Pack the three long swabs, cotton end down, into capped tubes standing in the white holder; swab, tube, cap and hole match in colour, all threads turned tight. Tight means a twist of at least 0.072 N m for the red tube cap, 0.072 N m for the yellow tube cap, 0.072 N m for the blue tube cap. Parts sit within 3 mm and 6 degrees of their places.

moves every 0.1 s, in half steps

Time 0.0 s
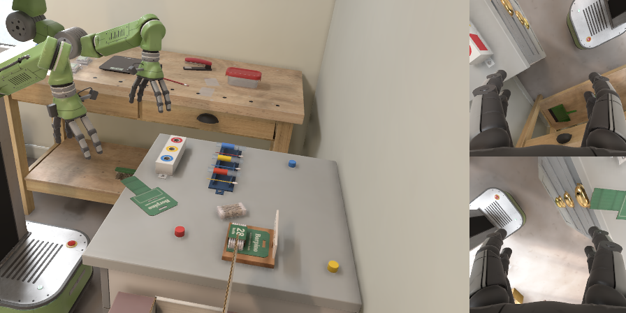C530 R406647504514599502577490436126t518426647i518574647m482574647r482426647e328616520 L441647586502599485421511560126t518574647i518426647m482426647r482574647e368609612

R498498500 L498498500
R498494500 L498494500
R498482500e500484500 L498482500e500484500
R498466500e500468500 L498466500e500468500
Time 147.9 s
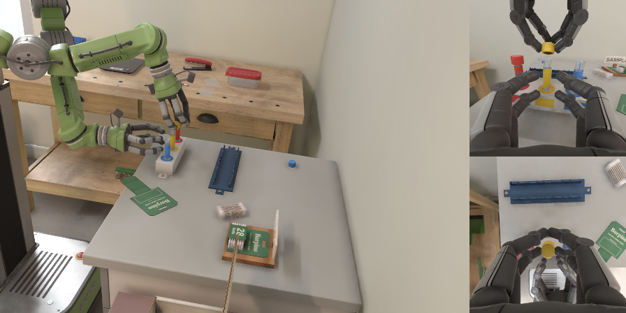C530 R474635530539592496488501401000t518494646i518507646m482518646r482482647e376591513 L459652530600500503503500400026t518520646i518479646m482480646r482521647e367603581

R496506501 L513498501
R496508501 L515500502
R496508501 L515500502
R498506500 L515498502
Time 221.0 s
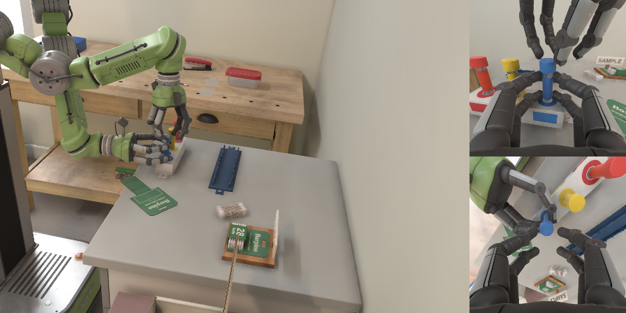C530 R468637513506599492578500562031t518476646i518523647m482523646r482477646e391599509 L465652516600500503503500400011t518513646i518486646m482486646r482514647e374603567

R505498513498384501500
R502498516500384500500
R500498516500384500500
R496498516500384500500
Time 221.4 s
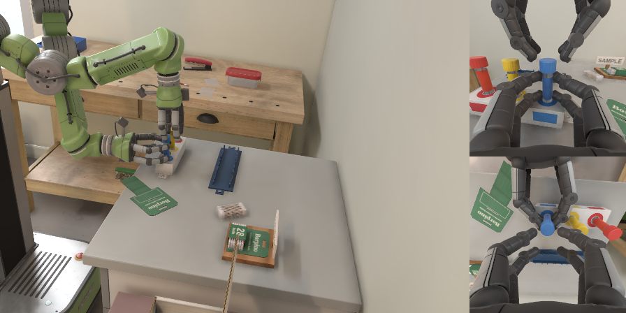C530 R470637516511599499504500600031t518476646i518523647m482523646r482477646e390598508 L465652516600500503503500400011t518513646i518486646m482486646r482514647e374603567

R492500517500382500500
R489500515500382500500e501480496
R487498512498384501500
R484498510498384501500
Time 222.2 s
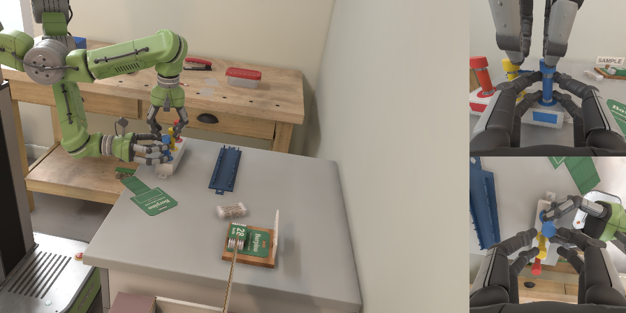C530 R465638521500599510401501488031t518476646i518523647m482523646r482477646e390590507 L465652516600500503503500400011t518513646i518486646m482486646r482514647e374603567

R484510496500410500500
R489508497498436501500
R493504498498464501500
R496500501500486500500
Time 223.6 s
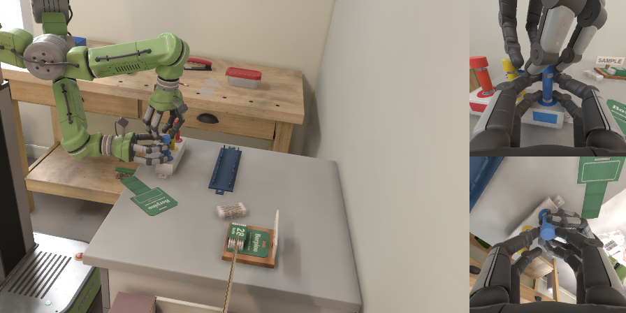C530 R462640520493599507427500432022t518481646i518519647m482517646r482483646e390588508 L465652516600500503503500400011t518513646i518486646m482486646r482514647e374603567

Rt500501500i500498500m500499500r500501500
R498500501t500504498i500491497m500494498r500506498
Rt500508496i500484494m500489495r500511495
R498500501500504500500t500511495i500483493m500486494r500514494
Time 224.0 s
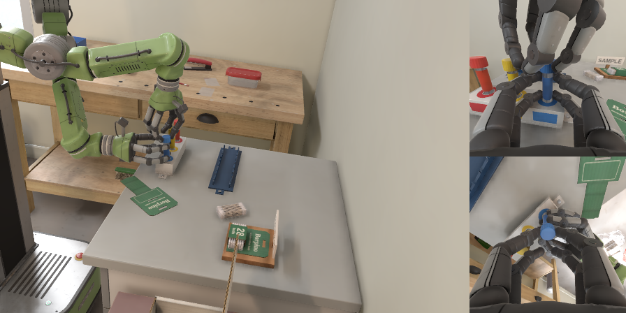C530 R462640520493599507427500432019t518483646i518518646m482511644r482489645e390588508 L465652516600500503503500400011t518513646i518486646m482486646r482514647e374603567

R499498502500520500500t500510496i500484494m500490496
R503498505500544500500t500511496i500483494
R508498506499572498500
R510498506499592498500
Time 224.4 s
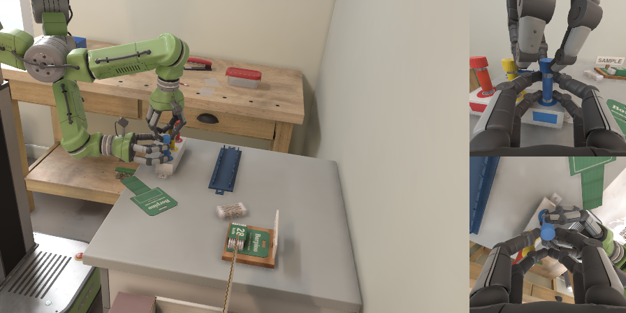C530 R464640520496599509409500458018t518483646i518517646m482506642r482494642e390590508 L465652516600500503503500400011t518513646i518486646m482486646r482514646e374603567

R511498503500600500500
R513498501502604499500
R512498499502604499500 L494500502
R511498495500604500500
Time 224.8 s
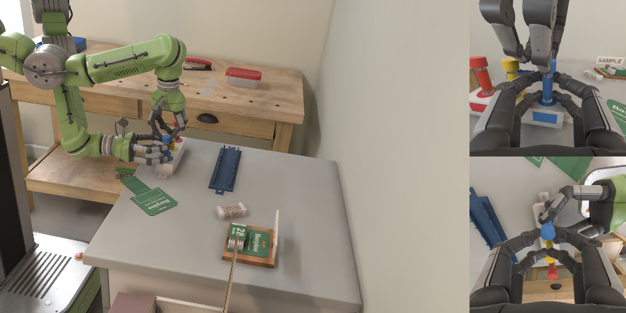C530 R467640521503599510405500531018t518483646i518517646m482506642r482494642e389594507 L465652516600500503503500400011t518513646i518486646m482486646r482514647e374603567

R511498493500604500500
R508498492500604500500
R506498490500604500500
R503498489500604500500
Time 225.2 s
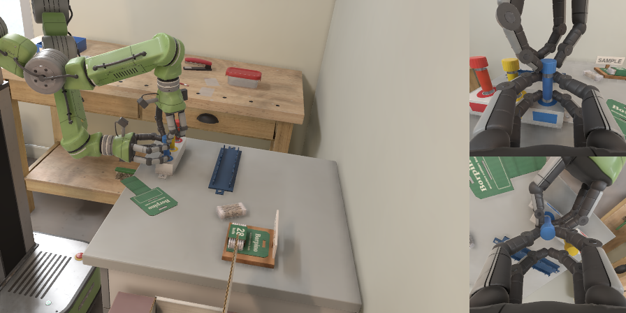C530 R469640518509599505453500588018t518483646i518517646m482506642r482494642e389597508 L465652516600500503503500400011t518513646i518486646m482486646r482514647e374603567

R501498487500604500500
R499498488500604500500
R496498486500604500500
R495498487500602500500
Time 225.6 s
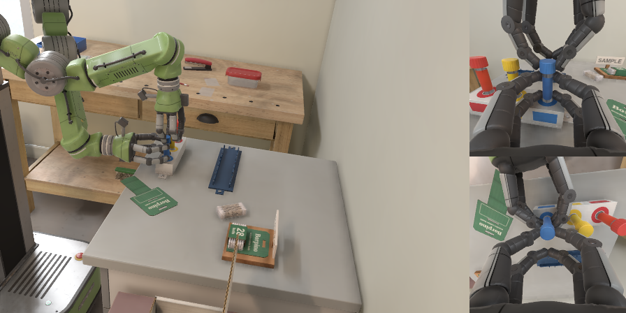C530 R470641515510599498528500596018t518483646i518517646m482506642r482494642e389599508 L465652516600500503503500400011t518513646i518486646m482486646r482514647e374603567

R491498490500604500500
R489498490500604500500
R488498493500604500500
R486498495500602500500
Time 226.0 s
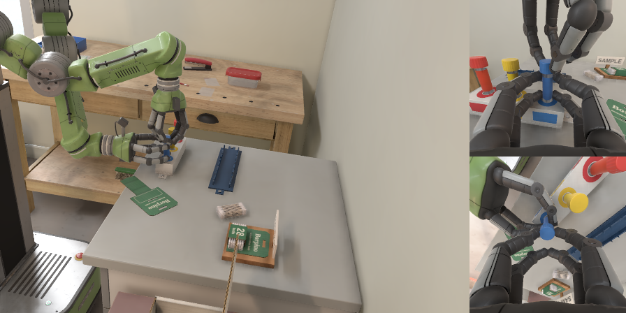C530 R468641513505600492587500550018t518483646i518517646m482506642r482494642e390599509 L465652516600500503503500400011t518513646i518486646m482486646r482514647e374603567

R485498498500602500500
R484498500500600500500
R486498502500582500500
R490498503500560500500
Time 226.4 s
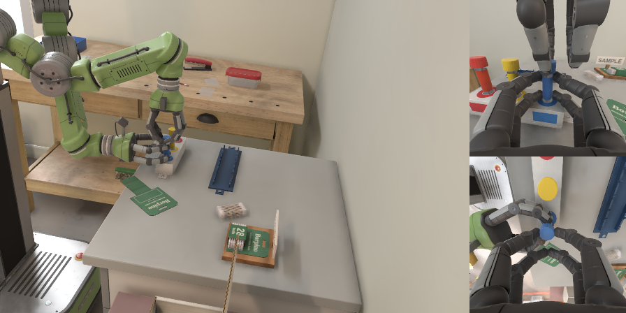C530 R465641512499600490599500488018t518482646i518516646m482506642r482494642e392599509 L465652516600500503503500400011t518513646i518486646m482486646r482514647e374603567

R494498502500532500500
R496498501500510500500
Ri500485495
hold
R498498501500500500500t500509497i500489496m500496499r500504499
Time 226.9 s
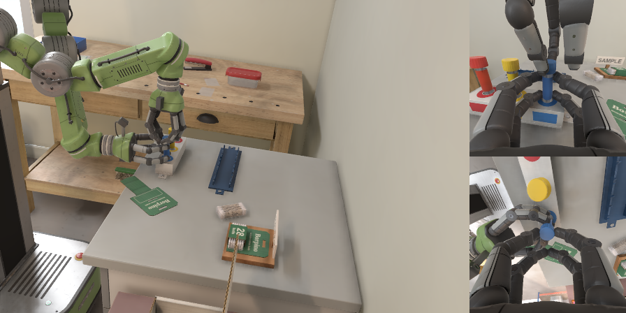C530 R464641512497600490595500468018t518482646i518516646m482506642r482494642e392599509 L465652516600500503503500400011t518513646i518486646m482486646r482514647e374603567

R498498501500504500500t500503499i500496499m500499500r500501500
R497498503500506500500t500499500i500501500m500501500r500499500
R497498503500506500500t500499500m500501500
R496496501500506500500t500499500i500502500m500502500r500498500
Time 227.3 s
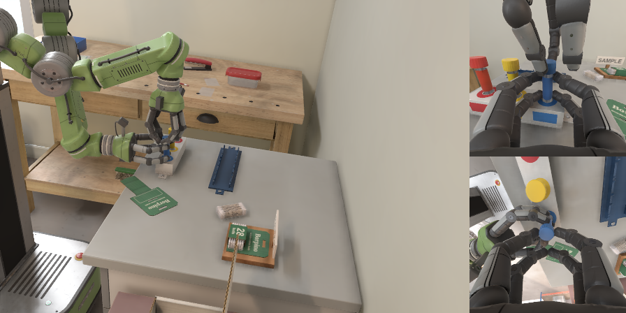C530 R464641512497600491594500465022t518480647i518518646m482507643r482492643e392599509 L465652516600500503503500400011t518513646i518486646m482486646r482514647e374603567

R496496501500508500500t500498500i500503500m500503500r500498500
R496498501500508500500t500496499i500505500m500508501r500492501
R497498503500506500500t500496499m500511502r500489502
R496496501t500498500m500511503r500489503
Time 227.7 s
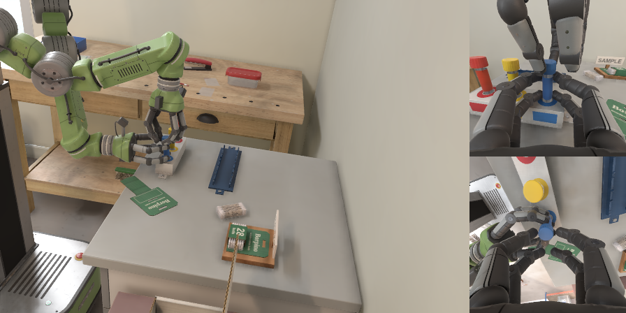C530 R464640512496600491592500461029t518476646i518522646m482514644r482486644e392599509 L465652516600500503503500400011t518513646i518486646m482486646r482514647e374603567

R500490500500482500500i500502500m500508502r500492502
R502486499500454500500m500505502r500495502
R506486500500424500500t500501500m500503501r500497501
R511490501500402500500
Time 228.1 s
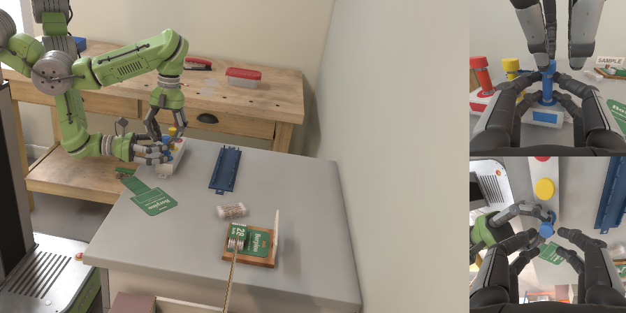C530 R465638512499600490600500491032t518476647i518523646m482522646r482478646e392598509 L465652516600500503503500400011t518513646i518486646m482486646r482514647e374603567

R511494503498390499500
R512496505499388498500m500501500r500499500
R510498508500390500500
R509498510500390500500
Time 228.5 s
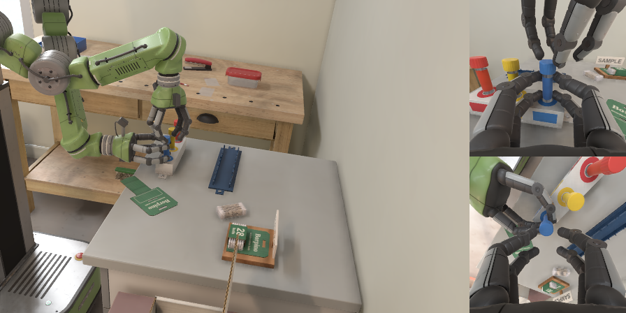C530 R469638513507599493575500566031t518476647i518523646m482523647r482477646e391598509 L465652516600500503503500400011t518513646i518486646m482486646r482514647e374603567

R505498513500388500500
R502498514500388500500
R500498516499390498500e495488497
R498500515499390498500
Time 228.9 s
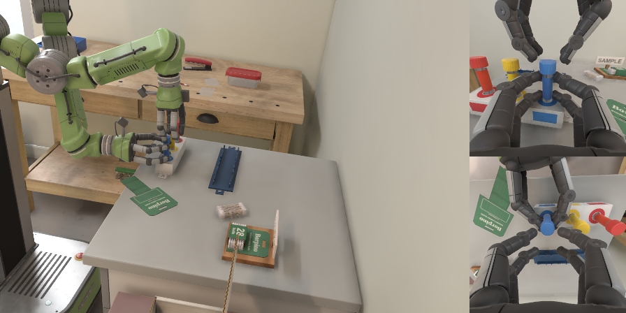C530 R470638516510599500503499600031t518476647i518523646m482523647r482477646e389597508 L465652516600500503503500400011t518513646i518486646m482486646r482514647e374603567

R493500514498388501500
R489498515498388501500
R488498516500390500500
R487500512500388500500
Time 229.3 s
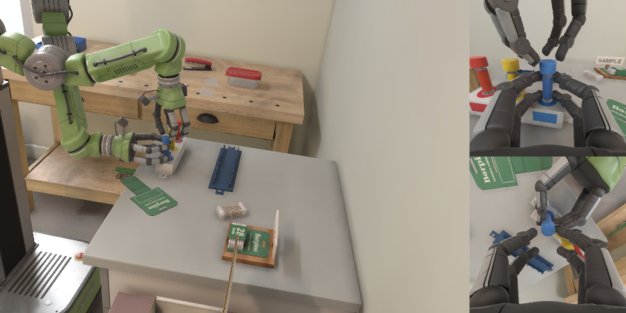C530 R469638519507599507428500570031t518476647i518523646m482523647r482477646e389594508 L465652516600500503503500400011t518513646i518486646m482486646r482514647e374603567

R484504508500388500500
R483506506500394500500
R486508504500414500500
R490508503499438498500
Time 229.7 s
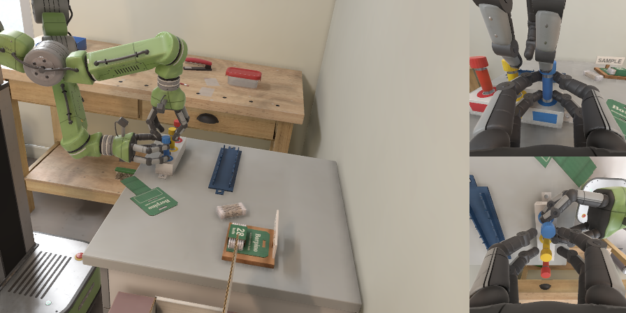C530 R466639521501599510400500509031t518476647i518523646m482523647r482477646e390591507 L465652516600500503503500400011t518513646i518486646m482486646r482514647e374603567

R492506502499466498500
R494502502500486500500
hold
hold
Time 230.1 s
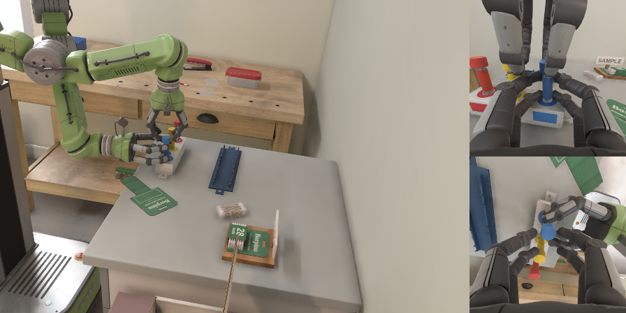C530 R465641521499599510401500486031t518476647i518523646m482523647r482477646e390591507 L465652516600500503503500400011t518513646i518486646m482486646r482514647e374603567

hold
R496498501t500502500i500498500m500497500r500502500 Lt500484493i500523490m500524488r500476488
Rt500507498i500490497m500489497r500510497 Lt500481491i500527487m500528485r500472485
R496498501t500505500i500496500m500495500r500504500 Li500527486m500528484
Rt500504501i500497501m500496501r500504501 Lr500471484
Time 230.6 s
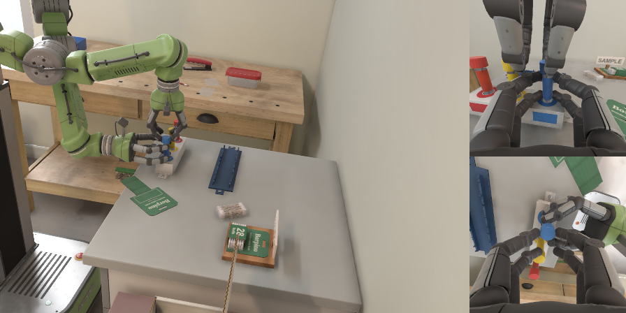C530 R465641521498599510401500486022t518481646i518519645m482516645r482482645e389591507 L465652516600500503503500400010t518513646i518487646m482487646r482513646e374603567

Rt500498501i500503501m500498501r500502501 L492500502
Rr500504500
R496498501t500507498i500490497m500491497r500509497
Rt500517494i500478492m500480491r500519492
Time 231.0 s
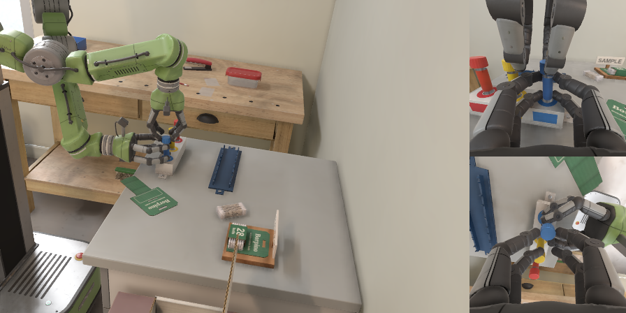C530 R465641521498599510401500486022t518481646i518520646m482514646r482486646e389591507 L465652516600500503503500400010t518513646i518487646m482487646r482513646e374603567

Rt500522491i500470487m500474486r500525487
R498498501500502500500m500481489
R501498502500522500500t500521491i500471487m500483491
R504498501500546500500r500517491
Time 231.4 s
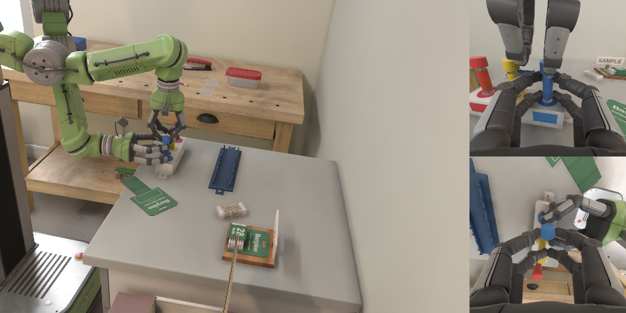C530 R465641521500599510400500497017t518484646i518517646m482505642r482494642e389591507 L465652516600500503503500400010t518513646i518487646m482487646r482513646e374603567

R508498500500572500500
R510498497500594500500i500471486
R509498496499604498500
R509498494499606498500
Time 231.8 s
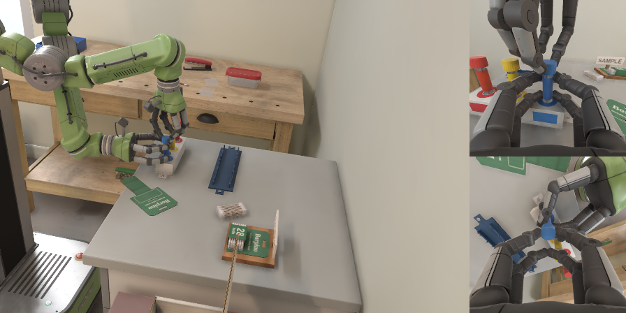C530 R468641520507599508421500561017t518485646i518518646m482504642r482494642e389595507 L465652516600500503503500400010t518513646i518487646m482487646r482513646e374603567

R508498490500606500500
R505498488502606499500
R503498489502606499500 L490500503
R501498487500606500500
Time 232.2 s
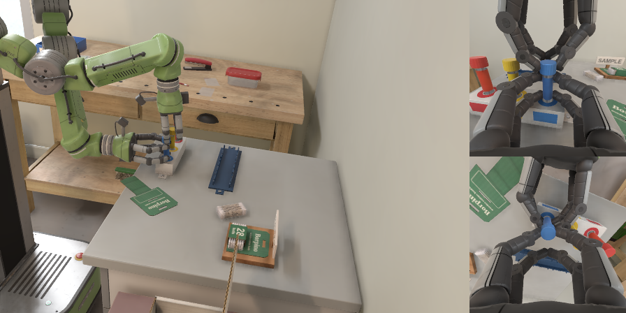C530 R470641517510599502487499599017t518485646i518518646m482504642r482494642e388598508 L465652516600500503503499400010t518513646i518487646m482487646r482514646e374603567

R498498486500604500500
R496498486500606500500
R493498487500606500500
R491498488500606500500
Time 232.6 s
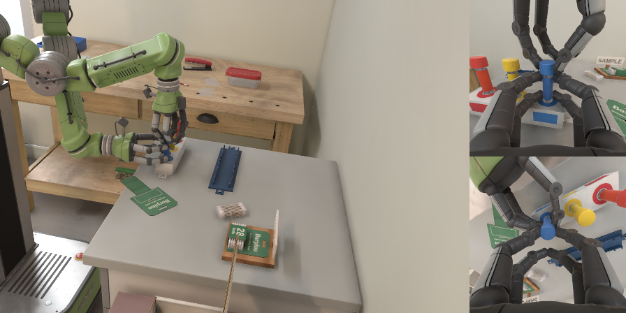C530 R469641514509600495552499585017t518484647i518517646m482504642r482494642e389599508 L465652516600500503503499400010t518513646i518487646m482487646r482513646e374603567

R487498491500606500500
R486498493500606500500
R486498495500606500500
R485498498500602500500
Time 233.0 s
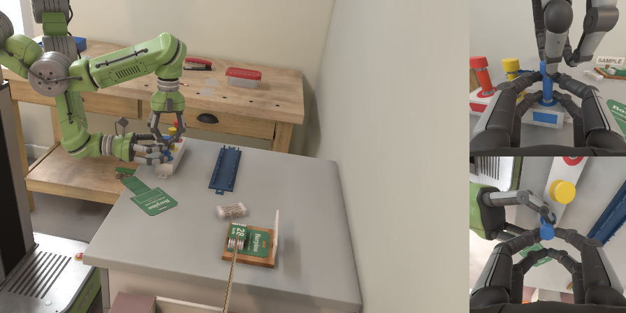C530 R466641512502600491599499515017t518483647i518516645m482504642r482494642e390599509 L465652516600500503503500400010t518513646i518487646m482487646r482513646e374603567

R487498499498584501500
R490498501498562501500
R494498502500534500500 L490500503
Rt501523489i500474488
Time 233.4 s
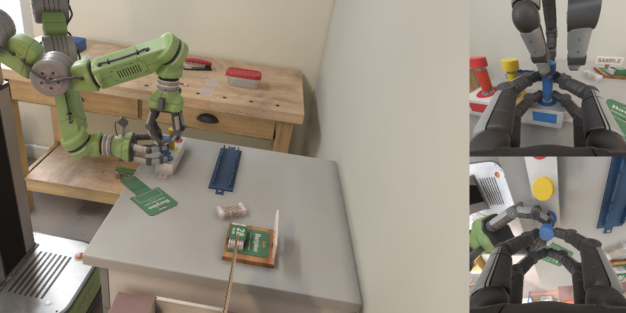C530 R465641512498600490597500478017t517482647i518515645m482504642r482494642e392599509 L465652516600500502502500400010t518512646i518486647m482487646r482513646e374603568

R498496501500504500500
hold
hold
R496498501 L497498503500500500500
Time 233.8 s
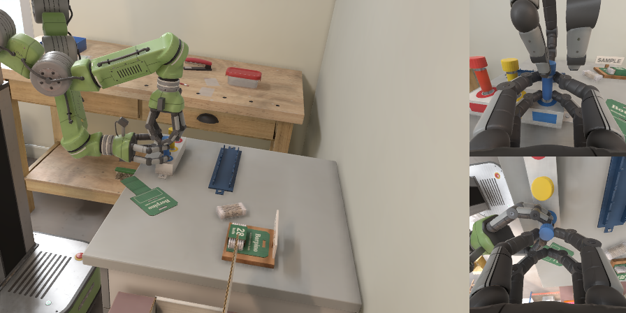C530 R465641512498599490597500477017t517482647i518515645m482504642r482494642e392599509 L465652516600500502502500400010t518512646i518486647m482486646r482513646e374603568

hold
hold
Lr500473486
Ri499474488 L498498501500500500500
Ri499475489
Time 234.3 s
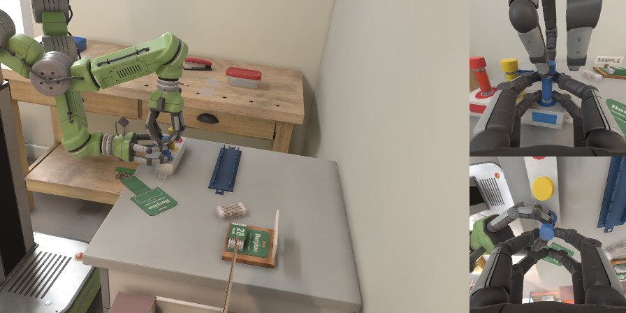C530 R465641512498599490597500477017t517483647i518516645m482504642r482494642e391599509 L465652516600500502502500400009t518511646i518486647m482486646r482512645e374603568

Ri500474488 L497498503
Rm500484491r500516491
L498498501500500500500
Rm500485491r500515491
hold
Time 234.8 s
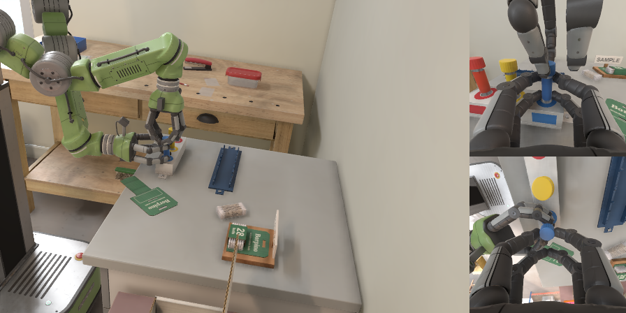C530 R465641512498599490597500477017t517483647i518516645m482504642r482494642e392599509 L466652516600500501501500400009t518511645i518486646m482486646r482512645e374603568

Rm500486491r500514491 Li500528485
hold
Rt501513495i500485495m500494496r500506496 L494498502t500490496i500516493m500517493r500485494
R498496501t500501500i500498500m500503500r500497500 L489498505499496498500t500499500i500502500m500502500r500498500
R500496500500502500500t500499500i500501500m500505501r500495501 L487498505t500501500i500499500m500499500r500501500
R500496500500504500500t500499500i500502500m500506501r500494501 Lt500501499i500499499m500499499
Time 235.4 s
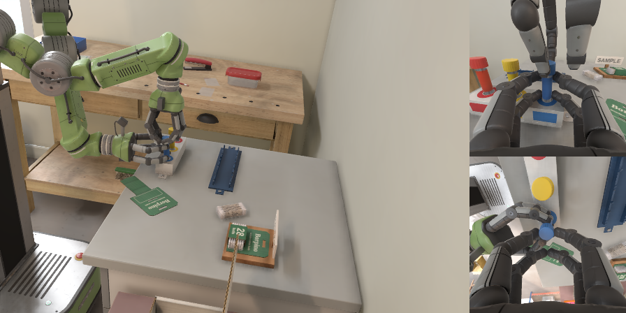C530 R465641512498600490597500476020t517480648i518516646m482507642r482491642e392599509 L465652516600500502502500400014t518514646i518484648m482484647r482514646e373603568

R498496501500504500500t500499499i500502500 Lt500501499i500499499m500499499r500501499
R496496501500504500500t500499499i500503500 Lt500501499i500499499m500498499r500502499
Rt500494499i500508500m500511502r500490502 L494500502t500505500i500496500m500496500r500505500
R499498502500504500500t501493499m500514503r500488503 Lt500506501i500496500r500505501
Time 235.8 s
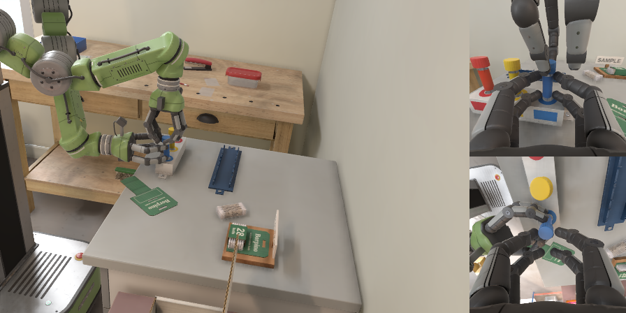C530 R465640512497600490597500474027t517477647i518520646m482513643r482485643e392599509 L464652516600500502502500400018t518516646i518482647m482482646r482517646e373603568

R499498502t501496499m500513503r500489503 Lt500505501
Rt501499500i500503501m500508502r500493502
Rt500501500 Lr500501500
Rm500502501r500498501
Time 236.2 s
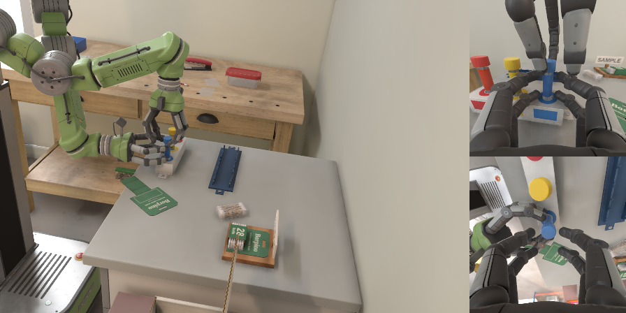C530 R465640512497600491596500473037t518473647i518526647m482525646r482474646e392598509 L464652516600500503503500400026t518521647i518479647m482480646r482520647e373603568

hold
hold
hold
R498492501499500498500 L492498502
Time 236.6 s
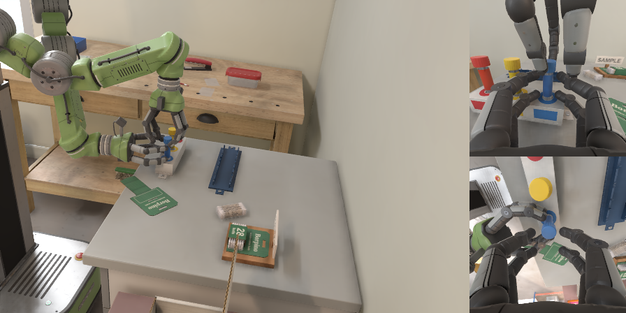C530 R465640512497600491596500473037t518474646i518526647m482527647r482473647e392598509 L464652516600500503503500400026t518521647i518479647m482480646r482520646e373603568

R496484499498500494500 L486498502
R495472495499500490500 L473498501
R493462489502500483500 L463496499
R488454470501500473500 L452492500
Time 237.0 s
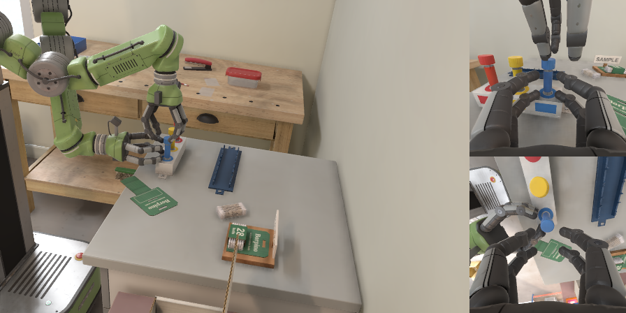C530 R465636511503600490596495473037t518474646i518526647m482527647r482473647e389600508 L460652516600500502502500400026t518521647i518479647m482480646r482520646e370604569

R485452450501500465500 L450488499
R482460439502500460500 L450482499
R484468438503500462500 L454478500
R489480451501500471500 L467480500
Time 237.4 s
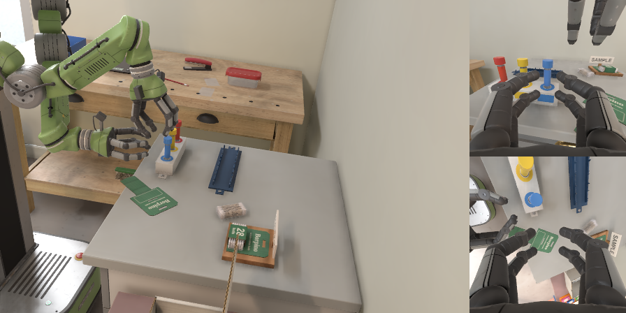C530 R462627499532594493590467472037t518474646i518526647m482527647r482473647e376608503 L449648516600500502502500400026t518521647i518479647m482480646r482521646e365604574

R494488469499500482500 L482486501
R496494486 L492492502
hold
hold
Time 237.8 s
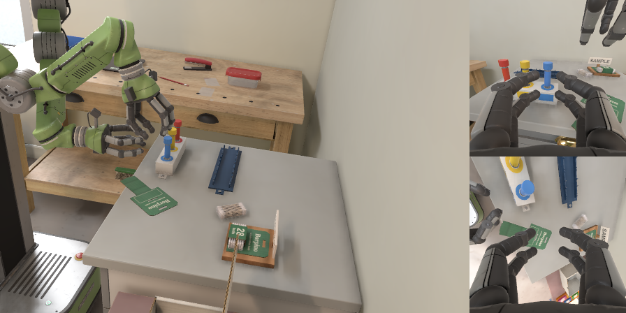C530 R462625494540592493587460473037t518474646i518526647m482527647r482473647e373610502 L446647516600500503503500400026t518521647i518479647m482480646r482521646e364604575

hold
hold
hold
hold
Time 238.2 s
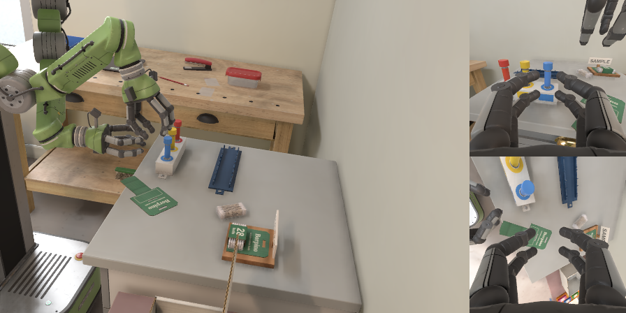C530 R462625495540592492587460473037t518474646i518526647m482527647r482473647e373610502 L446647516600500503503500400026t518521647i518479647m482480646r482521646e364604575

R499500502
hold
hold
hold
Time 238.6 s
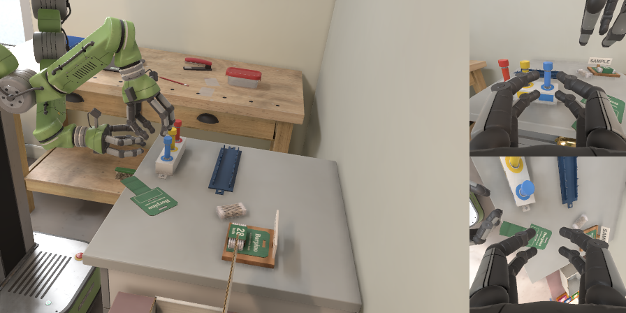C530 R462625495539592492587460472037t518474646i518526647m482527647r482473647e373610502 L446647516600500503503500400026t518521647i518479647m482480646r482521646e364604575

hold
hold
hold
hold
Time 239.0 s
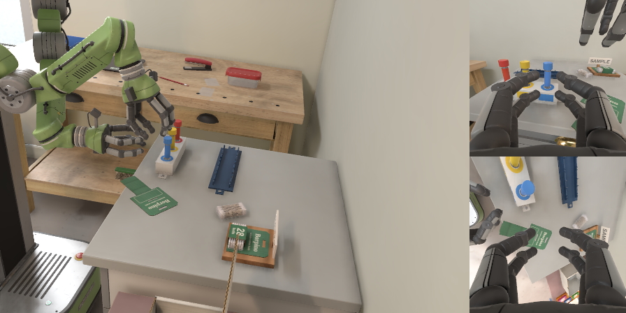C530 R462625495539592492587460472037t518474646i518526647m482527647r482473647e373610502 L446647516600500503503500400026t518521647i518479647m482480646r482521646e364604575

done
